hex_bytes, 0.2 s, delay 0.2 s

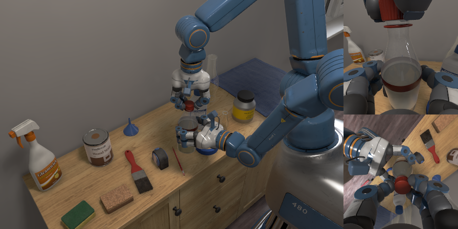R 44 535 693, 0 100 0, -97 0 23, 20, tips 0 -22 116, 15 22 117, -16 21 117. L 40 635 691, -78 13 61, 62 1 79, 57, tips 0 41 116, 15 -38 117, -15 -38 117. Camera 1552, -1 64 77, 100 2 0

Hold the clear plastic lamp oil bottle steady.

8038057FD80B7FDCF0F37800800800800800800800800800800800800800800800A1E800800800800800800800800800
